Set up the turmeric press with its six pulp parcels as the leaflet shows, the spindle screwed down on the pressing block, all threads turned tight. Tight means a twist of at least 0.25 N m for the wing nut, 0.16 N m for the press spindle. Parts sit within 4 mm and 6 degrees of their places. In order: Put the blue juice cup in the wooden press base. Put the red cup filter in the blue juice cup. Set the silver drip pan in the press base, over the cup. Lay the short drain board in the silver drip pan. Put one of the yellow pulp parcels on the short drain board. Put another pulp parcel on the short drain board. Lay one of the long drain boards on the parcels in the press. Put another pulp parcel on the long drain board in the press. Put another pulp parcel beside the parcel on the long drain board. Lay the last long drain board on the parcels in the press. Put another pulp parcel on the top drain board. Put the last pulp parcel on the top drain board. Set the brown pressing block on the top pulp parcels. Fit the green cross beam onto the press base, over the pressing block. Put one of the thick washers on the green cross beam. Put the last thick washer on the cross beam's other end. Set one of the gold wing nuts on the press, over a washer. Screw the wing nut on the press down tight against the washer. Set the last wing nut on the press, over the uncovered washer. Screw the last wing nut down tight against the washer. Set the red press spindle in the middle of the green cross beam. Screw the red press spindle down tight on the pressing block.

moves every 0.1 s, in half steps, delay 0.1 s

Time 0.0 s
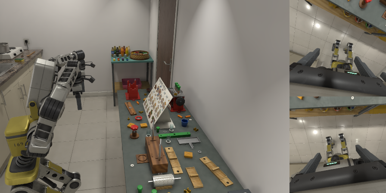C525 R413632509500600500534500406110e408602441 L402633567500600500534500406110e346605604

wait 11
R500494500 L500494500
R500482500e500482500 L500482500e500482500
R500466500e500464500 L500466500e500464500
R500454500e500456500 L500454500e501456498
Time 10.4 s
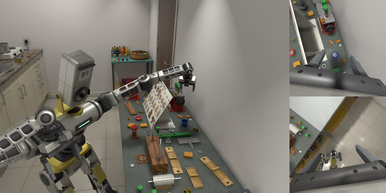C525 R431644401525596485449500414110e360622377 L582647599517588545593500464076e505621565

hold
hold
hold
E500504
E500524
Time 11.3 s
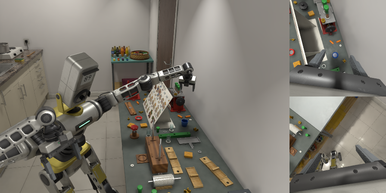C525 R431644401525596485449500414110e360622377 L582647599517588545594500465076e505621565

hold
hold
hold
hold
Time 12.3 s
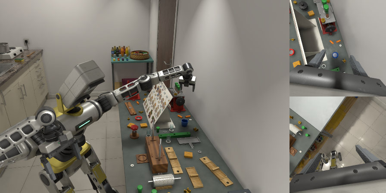C525 R431644401525596485449500414110e360622377 L582650599517588545594500465076e504622569

L502578496
L502590496
L501594497
L501596497
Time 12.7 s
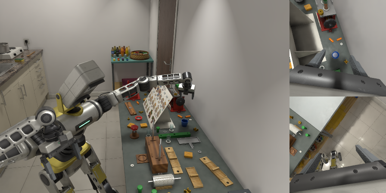C525 R431644401525596485449500414110e360622377 L583665599517587546594500465076e502628575

L501596495
L501594495500502500500
L502590496
L502580499
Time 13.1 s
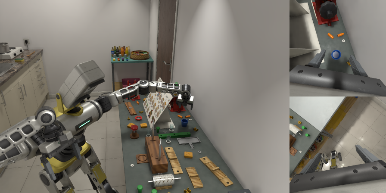C525 R431644401525596485449500414110e360622377 L583689598517587546594500465076e502637579

L501566497
L499544498
L499526498
L500512500
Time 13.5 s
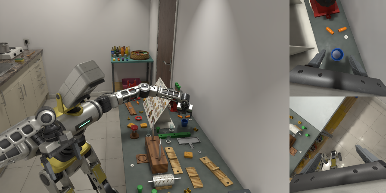C525 R431644401525596485449500414110e360622377 L583701598517587546593500465076e503641579

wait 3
L500500500
hold
hold
L504514502
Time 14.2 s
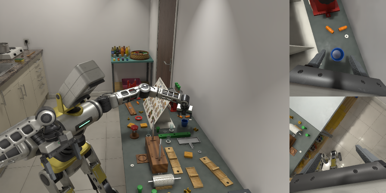C525 R431644401525596485449500414110e360622377 L583703598517587545593500464076e503641578

L507528503
L507536503
L507538503
L504536502
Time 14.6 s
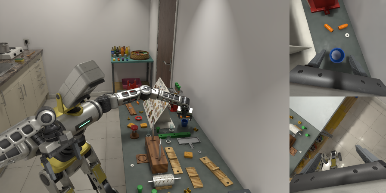C525 R431644401525596485449500414110e360622377 L584709598517587545593500464076e504643576

L500534500
L500526500
L500518500
L500510500
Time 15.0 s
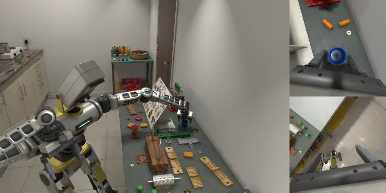C525 R431644401525596485449500414110e360622377 L584716599517587545593500464076e506647574

hold
hold
L500500500500500500497
hold
L500500500500500500497
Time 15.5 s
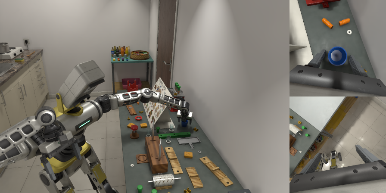C525 R431644401525596485449500414110e360622377 L584717599517587545593500464073e506648574

hold
L500500500500500500497
hold
L500500500500500500497
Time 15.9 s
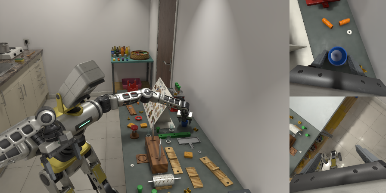C525 R431644401525596485449500414110e360622377 L584717599517587545593500464067e506648574

hold
L500500500500500500497
hold
L500500500500500500497
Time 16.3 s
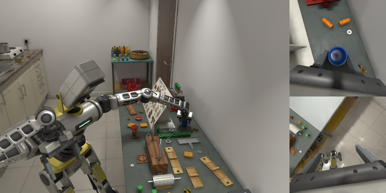C525 R431644401525596485449500414110e360622377 L584717598517587545593500464061e506648574

hold
L500500500500500500497
hold
L500500500500500500497
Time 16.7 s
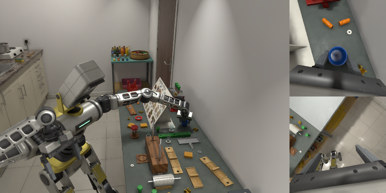C525 R431644401525596485449500414110e360622377 L584717599517587545593500464055e506648574

hold
L500500500500500500497
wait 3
L500478500
L500454500
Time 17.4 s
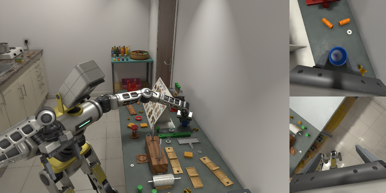C525 R431644401525596485449500414110e360622377 L584717598517587545593500464052e506648574

L498428501
L498412497
L488410484
L478420467
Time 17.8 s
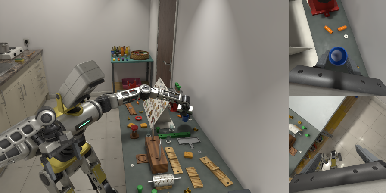C525 R431644401525596485449500414110e360622377 L584702598517588545593500464052e504642577

L464442447500502500500
L454464427
L449476419500508500500
L446480413498514501500
